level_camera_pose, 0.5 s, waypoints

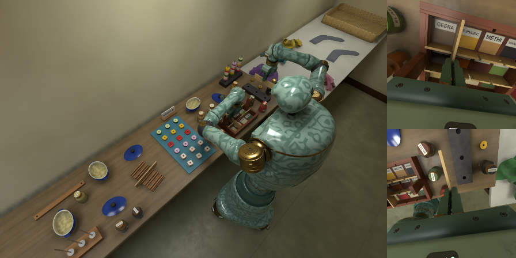R 493 885 1042, 0 100 0, 73 0 68, 4. L 267 1033 832, -2 100 -2, 73 3 68, 4. Base. Camera 1958, 2 82 58, 100 -2 0
R623721511500600500573500568004 L567758458498600498573503568004 B500500500

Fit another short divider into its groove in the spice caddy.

R623721511500600500573500568000 L567762458498600499573503568000
